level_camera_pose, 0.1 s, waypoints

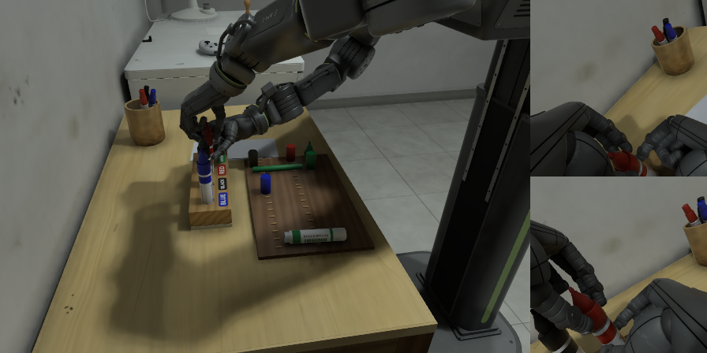R -116 366 661, -33 33 -88, -93 1 36, 7, tips 12 24 104, 13 51 106, 6 37 53, -8 35 47, -18 35 43. L -116 324 656, 0 99 11, 100 1 -7, 17, tips 13 -21 105, 20 -50 106, 5 -52 105, -8 -34 55, -17 -33 50. Base. Camera 1195, -1 54 84, 100 1 0
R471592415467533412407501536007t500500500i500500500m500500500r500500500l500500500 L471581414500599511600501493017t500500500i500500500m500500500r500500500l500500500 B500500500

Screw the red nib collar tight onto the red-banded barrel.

R471592415467534412406500535000t503519494i504479492r500499501 L471581414501600503582501443001t501486497i499503497m500502498r500500498l500500498 B501500500
